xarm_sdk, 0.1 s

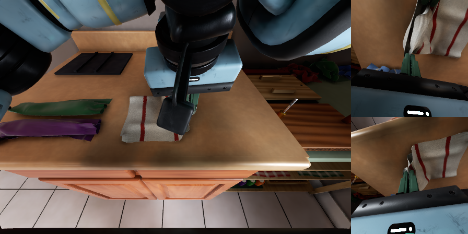R 419 -30 988, 31 -8 -95, -1 100 -9, 3. L 536 -38 1005, 10 -10 -99, 3 99 -10, 2. Base. Head 0 49. Camera 236 -2 1157, 66 0 -75, 0 -100 0
right.set_servo_cartesian([419.2, -29.7, 987.6, -174.5, 18.0, -177.9])
right.set_gripper_position(21)
left.set_servo_cartesian([536.3, -38.1, 1004.6, -174.2, 5.9, 179.1])
left.set_gripper_position(14)
base.move(0.0, 0.0, 0.0)
head.move(0.0, 48.6)

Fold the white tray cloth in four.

right.set_servo_cartesian([419.0, -27.8, 987.5, -174.5, 18.0, -177.8])
right.set_gripper_position(38)
left.set_servo_cartesian([536.6, -36.3, 1004.9, -174.0, 5.9, 179.1])
left.set_gripper_position(0)
base.move(0.0, 22.5, 0.0)
head.move(0.2, 48.6)
